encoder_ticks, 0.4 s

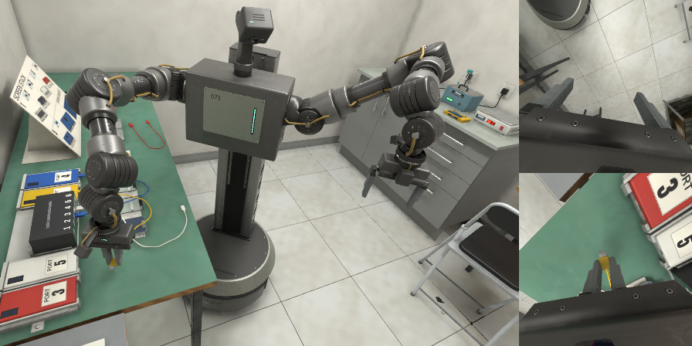R joints 107 6 -128 68 -61 28 -41, 639 -148 52, 2 0 -100, 25 -97 0, 15. L joints -4 131 10 112 -76 39 122, 367 515 273, 0 0 -100, 0 100 0, 110. Torso joints 632. Base. Camera 1057 252 765, -79 -11 -60, -23 96 14
3266,2121,587,2824,1357,2367,1581,15,2001,3535,2162,3321,1181,2490,3436,110,632,0,0,2048

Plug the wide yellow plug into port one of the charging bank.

3333,2191,645,2904,1275,2362,1737,0,2000,3536,2163,3321,1181,2490,3437,110,632,0,0,2048
